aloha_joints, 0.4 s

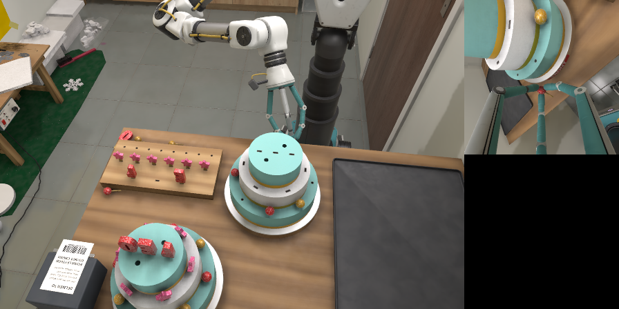R joints 19 54 -37 144 -145 73 49, 398 -66 888, 55 37 -75, -76 -14 -63, 13, tips 0 -13 198, 11 5 198, -12 6 198. Torso joints 372. Base. Camera 1039 -29 1638, -58 -20 -79, -27 96 -4
[0.325, 0.945, -0.654, 2.512, -2.531, 1.268, 0.864, 0.07, 0.000, -0.013, 0.198, 0.011, 0.005, 0.198, -0.012, 0.006, 0.198, 0.372, 0.000, 0.000, 0.000]

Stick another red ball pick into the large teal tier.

[-0.120, 0.679, -0.183, 2.514, -2.530, 1.286, 0.416, 0.00, 0.000, -0.007, 0.196, 0.001, 0.001, 0.195, -0.002, 0.001, 0.195, 0.371, 0.000, 0.000, 0.000]
